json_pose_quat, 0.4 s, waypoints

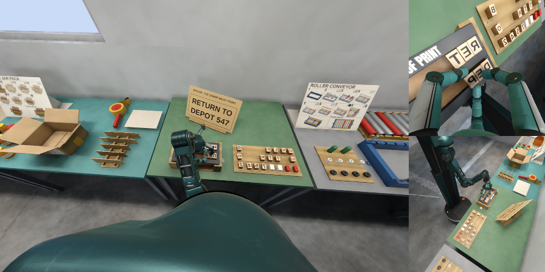R 434 100 929, 11 -53 -84, -76 -59 27, 33, tips 0 -28 152, 17 10 149, -24 14 152. Base. Camera 101 20 1554, 57 16 -81, 27 -96 0
{"arm": {"position": [0.434, 0.100, 0.929], "rotation": [0.227, 0.876, -0.393, 0.165], "gripper": 0.033, "thumb": [0.000, -0.028, 0.152], "index": [0.017, 0.010, 0.149], "middle": [-0.024, 0.014, 0.152]}, "base": [0.000, 0.000, 0.000]}

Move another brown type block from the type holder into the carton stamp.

{"arm": {"position": [0.436, 0.094, 0.946], "rotation": [0.229, 0.876, -0.392, 0.166], "gripper": 0.040, "index": [0.023, 0.013, 0.152], "middle": [-0.025, 0.015, 0.153]}, "base": [0.000, 0.000, -0.001]}
